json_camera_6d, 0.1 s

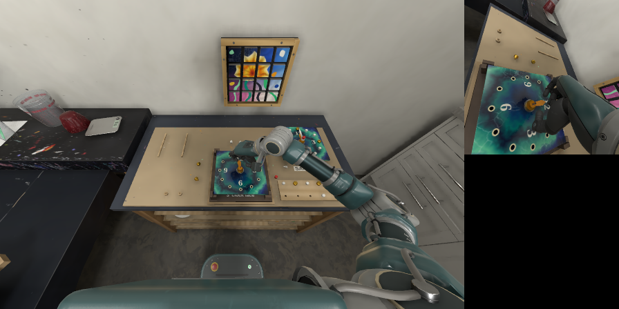R 42 39 651, 0 58 81, -85 -43 31, 20, tips 16 23 106, 17 71 107, 7 43 74, -10 40 66, -22 39 60. Base. Head 0 54. Camera 1454, 0 -59 -81
{"arm": {"position": [0.042, 0.039, 0.651], "rotation": [-0.525, 0.692, -0.496, -0.851, -0.425, 0.307], "gripper": 0.020, "thumb": [0.016, 0.023, 0.106], "index": [0.017, 0.071, 0.107], "middle": [0.007, 0.043, 0.074], "ring": [-0.010, 0.040, 0.066], "little": [-0.022, 0.039, 0.060]}, "base": [0.000, 0.000, 0.000], "head": [-0.001, 0.941]}

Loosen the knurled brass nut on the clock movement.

{"arm": {"position": [0.040, 0.044, 0.659], "rotation": [-0.505, 0.701, -0.504, -0.863, -0.410, 0.295], "gripper": 0.020, "thumb": [0.017, 0.023, 0.106], "index": [0.017, 0.071, 0.107], "middle": [0.007, 0.043, 0.074], "ring": [-0.010, 0.040, 0.066], "little": [-0.021, 0.039, 0.060]}, "base": [0.000, 0.000, 0.000], "head": [0.000, 0.941]}
